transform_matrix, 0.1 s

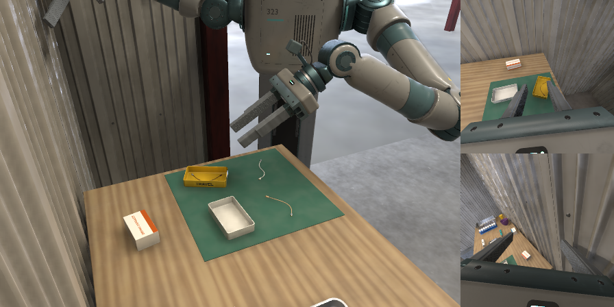R 602 -420 382, 91 8 -41, -8 -93 -37, 128. L 610 -79 128, 32 -75 -58, -89 -45 10, 52. Camera 1301 39 505, -84 -17 -52, -19 98 -2
right matrix: 0.408 -0.082 0.909 0.602 -0.368 -0.926 0.081 -0.420 0.836 -0.368 -0.408 0.382; gripper: 0.128
left matrix: 0.330 -0.889 0.318 0.610 -0.481 -0.449 -0.753 -0.079 0.812 0.096 -0.575 0.128; gripper: 0.052

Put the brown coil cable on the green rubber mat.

right matrix: 0.407 -0.080 0.910 0.602 -0.367 -0.927 0.082 -0.420 0.837 -0.367 -0.407 0.382
left matrix: 0.203 -0.954 0.221 0.617 -0.570 -0.299 -0.766 -0.120 0.796 0.029 -0.604 0.085
